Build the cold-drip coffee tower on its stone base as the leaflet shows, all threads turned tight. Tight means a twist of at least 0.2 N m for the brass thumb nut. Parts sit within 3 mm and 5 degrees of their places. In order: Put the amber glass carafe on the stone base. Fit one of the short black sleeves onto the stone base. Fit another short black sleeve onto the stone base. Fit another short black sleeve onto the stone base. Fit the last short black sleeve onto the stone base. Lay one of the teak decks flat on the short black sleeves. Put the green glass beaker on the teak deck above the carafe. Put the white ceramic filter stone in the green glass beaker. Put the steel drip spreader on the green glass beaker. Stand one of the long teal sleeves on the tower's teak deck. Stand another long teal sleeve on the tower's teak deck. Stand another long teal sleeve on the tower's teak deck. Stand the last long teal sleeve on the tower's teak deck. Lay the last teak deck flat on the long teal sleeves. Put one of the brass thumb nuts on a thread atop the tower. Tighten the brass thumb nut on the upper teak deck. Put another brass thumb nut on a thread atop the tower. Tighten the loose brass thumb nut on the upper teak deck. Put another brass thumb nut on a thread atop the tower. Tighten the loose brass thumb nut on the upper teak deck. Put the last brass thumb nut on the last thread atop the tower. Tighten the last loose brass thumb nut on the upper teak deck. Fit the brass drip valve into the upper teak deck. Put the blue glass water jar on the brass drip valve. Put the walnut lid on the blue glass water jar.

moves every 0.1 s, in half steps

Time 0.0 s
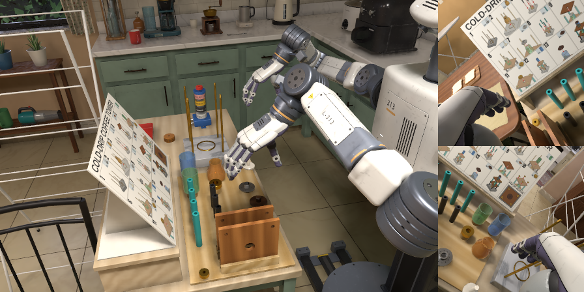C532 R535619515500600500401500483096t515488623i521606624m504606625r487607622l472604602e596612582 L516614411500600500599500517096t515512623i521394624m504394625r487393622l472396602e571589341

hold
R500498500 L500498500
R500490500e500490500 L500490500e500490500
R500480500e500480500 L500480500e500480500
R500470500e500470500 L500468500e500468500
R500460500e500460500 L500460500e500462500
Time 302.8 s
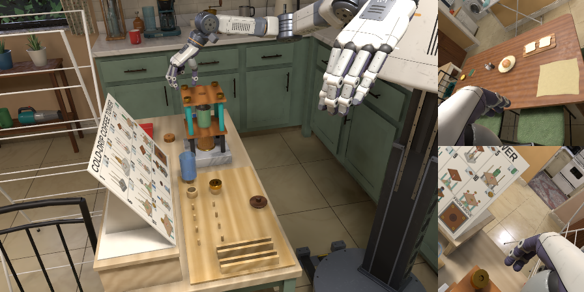C532 R467609533499600501408500460052t515514625i523580626m507580625r490540565l478539558e564573573 L549553371500600500577500564096t515512623i521394624m504394625r487393622l472396602e632527337

R537542391
R538554397500502500500
R538564402
R540570405500502500500e490512490
R539578411
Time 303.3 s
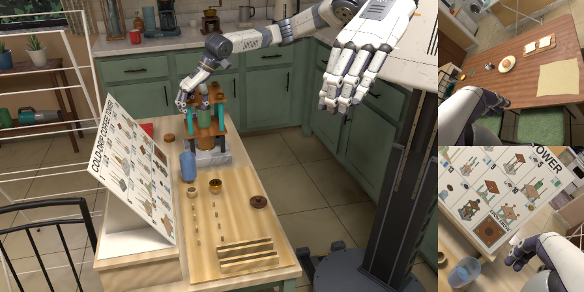C532 R475622511499600502408500461052t515513625i523580626m507580625r490540566l478539559e563576571 L549553371500600500577500564096t515512623i521394624m504394625r487393622l472396602e632527337

R538584418499502498500
R538590425497504499500
R536594431
R537598435498504501500
R533602442
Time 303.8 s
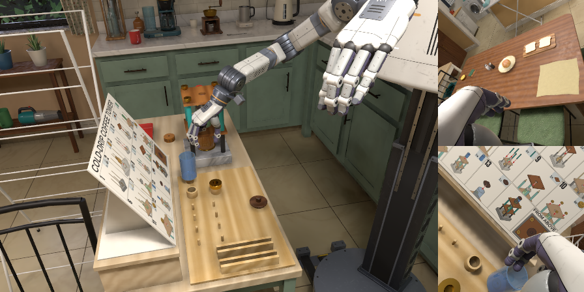C532 R484644493500600501407500464052t515513625i523580626m507581625r490540566l478539559e562588564 L549553371500600500577500564096t515512623i521394624m504394625r487393622l472396602e632527337

R530608448499502498500
R525614456499502498500
R519606468
R512592481498504501500
R505564493
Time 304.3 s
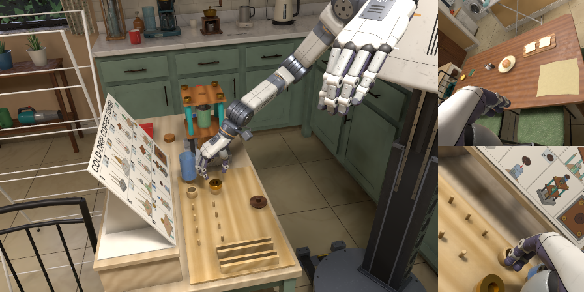C532 R490670483500600500406501466052t515513625i523580626m507581625r490540566l478539559e568603551 L549553371500600500577500564096t515512623i521394624m504394625r487393622l472396602e632527337

R503534498
R500508500500500500500
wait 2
R500500500
hold
R500508500
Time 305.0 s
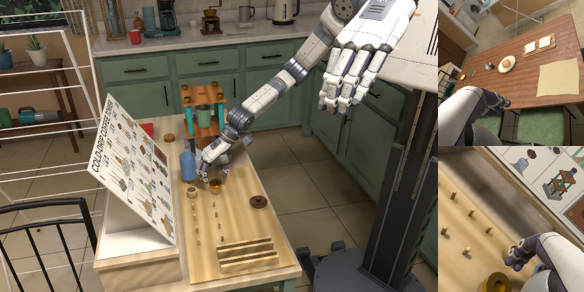C532 R490674483500600500406500466052t515513625i523580626m507581625r490540566l478539559e569605549 L549553371500600500577500564096t515512623i521394624m504394625r487393622l472396602e632527337

R501520502
R501530502t500505500i500495500m500495500
R500532500
R498526501t500505500i500495500m500495500
R500514500t500505500i500494500m500495500
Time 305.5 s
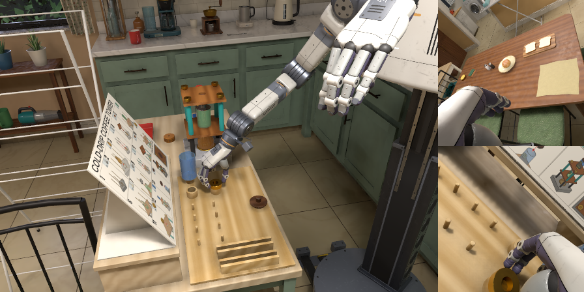C532 R490680483500600500406500466043t515518625i523575626m507576625r490540566l478539559e570607547 L549553371500600500577500564096t515512623i521394624m504394625r487393622l472396602e632527337

Rt500505500i500494500m500495500
Rt500504500i500493500m500495500
Rt500502499i500498499m500499499
Rt501509498i500495498m500497498r500500499l501500499
Rt501515497i499492498m500494498r500500497l501500497
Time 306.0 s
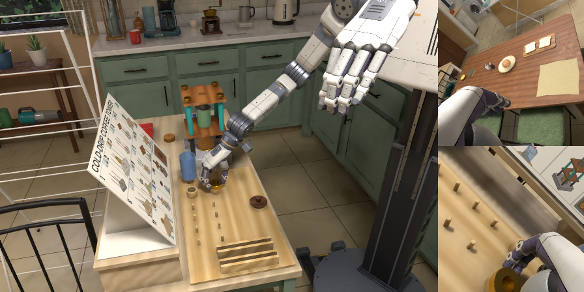C532 R490680483500600500406500466037t515520624i524571625m507572625r490540566l479539559e570608547 L549553371500600500577500564096t515512623i521394624m504394625r487393622l472396602e632527337

R500496500t502519496i499490498m499492498
R500476500r500500497
R500450500i499490498r500500497l500500498
R500430500500502500500m500493498l500500498
R499416503500504500500r500500497l500501498
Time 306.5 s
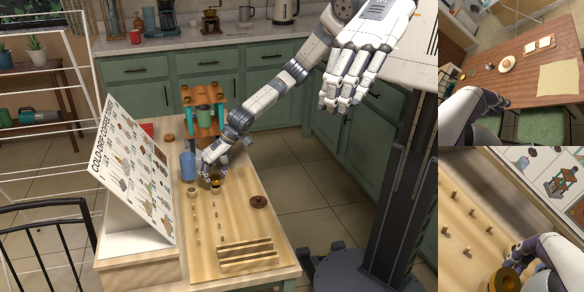C532 R490673483500600500406500467035t515521624i524571626m506571625r490540561l479539555e569605550 L549553371500600500577500564096t515512623i521394624m504394625r487393622l472396602e632527337

R497400506500510500500i498489498r500500497l501501498e487470530
R495390515500516500500
R491384524500520500500r500501498l500501498
R488386532500522500500
R487388542502524499500
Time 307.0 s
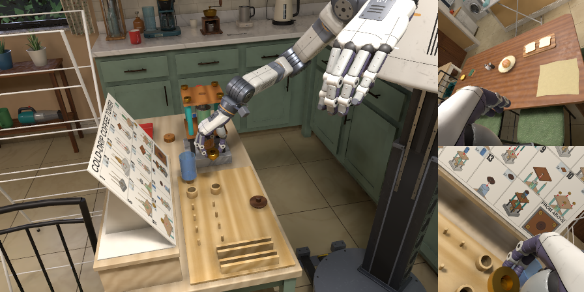C532 R488647487500600500402500479034t515522624i524571626m506570625r491541558l479541552e567598556 L549553371500600500577500564096t515512623i521394624m504394625r487393622l472396602e632527337

R485392550502526499500r499501498l500501499
R484400560502530499500
R481404567500532500500
R481412575500532500500m500495499r500502499
R480418585500532500500
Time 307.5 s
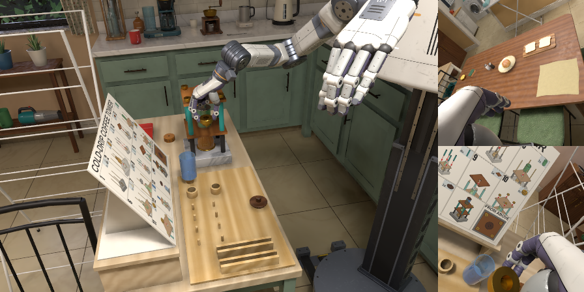C532 R484623502500600500400500504034t515522624i524571626m506570625r490542556l478542551e565593561 L549553371500600500577500564096t515512623i521394624m504394625r487393622l472396602e632527337

R480428594502534499500e501478518
R481438599502534499500e503482517
R483452607502536499500e510488513
R485468610502534499500e518498511
R491488613502534499500e526502508
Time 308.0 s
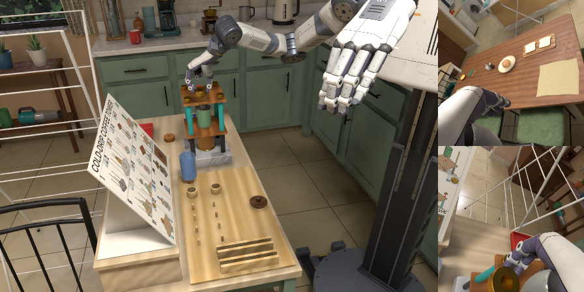C532 R480609527501600500405501532034t515522624i524571626m506570625r490543556l478542551e567589564 L549553371500600500577500564096t515512623i521394624m504394625r487393622l472396602e632527337

R496504613502532499500e532508507
R501520594500526500500e533510504
R502528572501520502500
R504522539
hold
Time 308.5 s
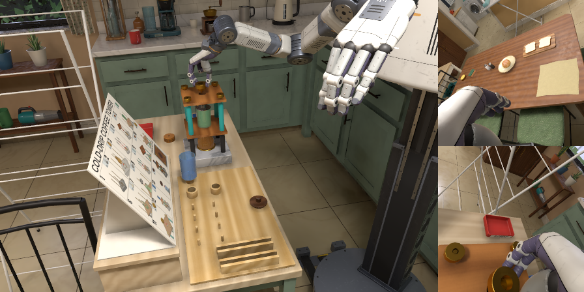C532 R480612547501600500413501550034t515522624i524571626m506570625r490543556l478542551e574592565 L549553371500600500577500564096t515512623i521394624m504394625r487393622l472396602e632527337

hold
hold
hold
R500500500
R500504500502500499500
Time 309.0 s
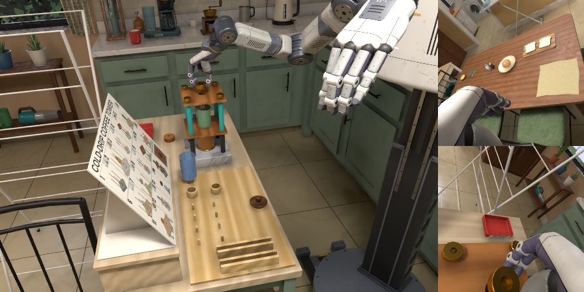C532 R480613547500600501413500550034t515522624i524571626m506570625r490543556l478542551e574592565 L549553371500600500577500564096t515512623i521394624m504394625r487393622l472396602e632527337

R500508500501500497500
R501510502501500497500
R501512502501500497500
R501512502
R501512502
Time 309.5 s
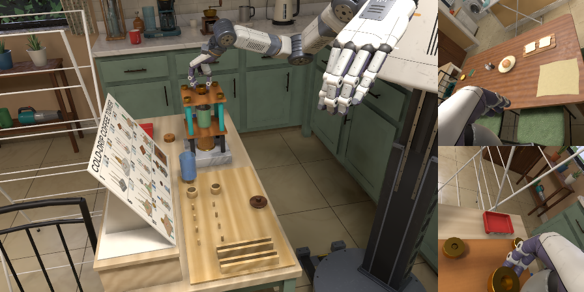C532 R480616548502600501413501550034t515522624i524571626m506570625r490543556l478542551e574592565 L549553371500600500577500564096t515512623i521394624m504394625r487393622l472396602e632527337

R500512500i498488497m501495498
R500512500502500499500
R500510500
R500510500
R500512500
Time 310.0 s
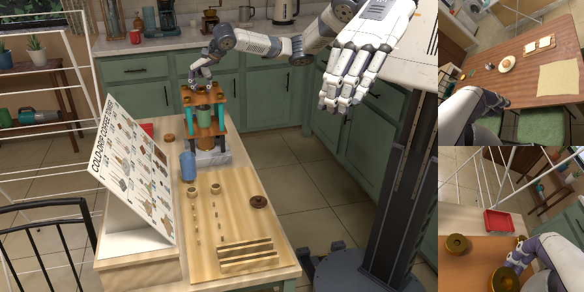C532 R480619548503600502413501550034t515522624i524571626m506570625r490543556l478542551e575593565 L549553371500600500577500564096t515512623i521394624m504394625r487393622l472396602e632527337

R500510500
R500506500
hold
R500500500
hold
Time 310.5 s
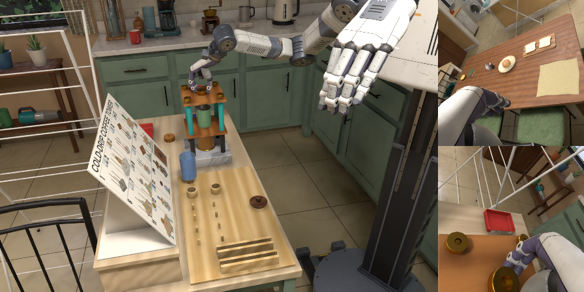C532 R480619548503600502414501550034t515522624i524571626m506570625r490543556l478542551e575593565 L549553371500600500577500564096t515512623i521394624m504394625r487393622l472396602e632527337

hold
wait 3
Rt502517496m500496499
Rt501508499i499495499m500498500
R500498500t500499500i500501500m500501500
Rt500498500i500502500m500502500
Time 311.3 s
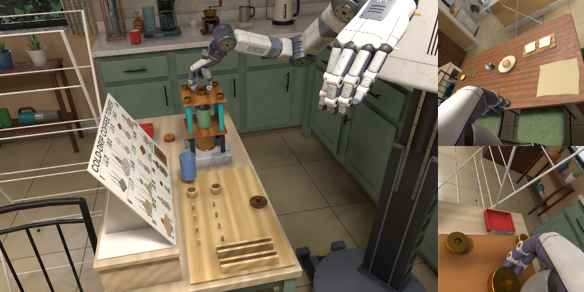C532 R480619548503600502413501550037t515520624i524572626m506571625r490543556l478542551e575593565 L549553371500600500577500564096t515512623i521394624m504394625r487393622l472396602e632527337

Rt500496500i500504500m500504500
Rt500493500i500508500m500508500r500498502l500499502
Ri500506500r500499504
Rt500497500r500498507l501498505
R500498500l500499503
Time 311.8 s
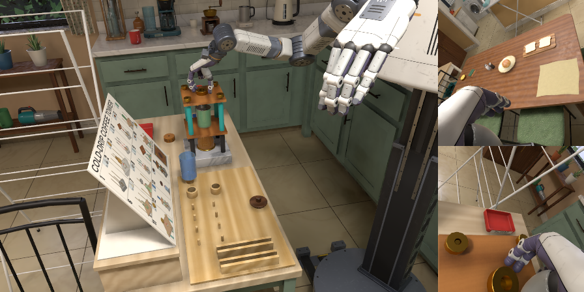C532 R480619548503600502413501550051t514514624i524580626m506579625r490541561l479540555e575593565 L549553371500600500577500564096t515512623i521394624m504394625r487393622l472396602e632527337

R494488494r500500504
R488474486498500501500t501496500i500504500m500505500r500500502l501498503
R467470459497498502500t501490500i500510500m500510500r500500502
R449474430495496503500l501499503
R437484407497496502500m500506500r500500502
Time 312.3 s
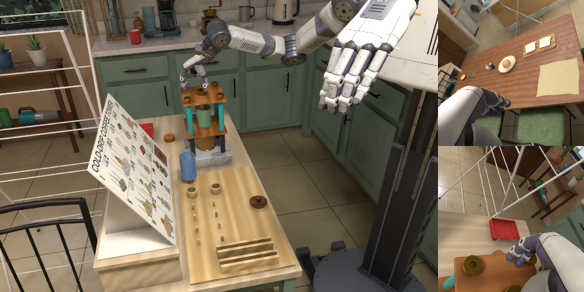C532 R475614541502600500413501549067t515506625i524588626m506587625r490541565l479538558e567591563 L549552371500600500577500564096t515512623i521394624m504394625r487393622l472396602e632527337

R439494397497496502500t500498500r500499501e416478474
R450512393497496502500
R462530390498498504500
R478552397498500504500
R489570405
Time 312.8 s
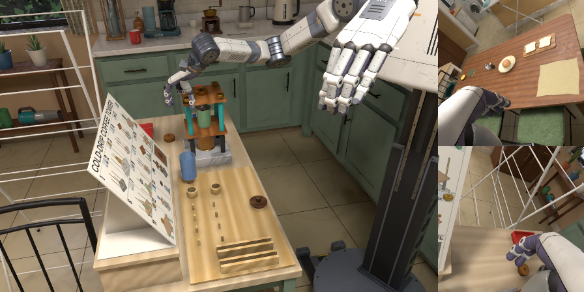C532 R463620513500600498412501547071t515504624i524589626m506589625r490540566l479539559e550590554 L549553371500600500577500564096t515512623i521394624m504394625r487393622l472396602e632527337

R501590421
R509602435
R513614454500502500500
R513614467503504501500e516540463
R510604481503506501500e514532469
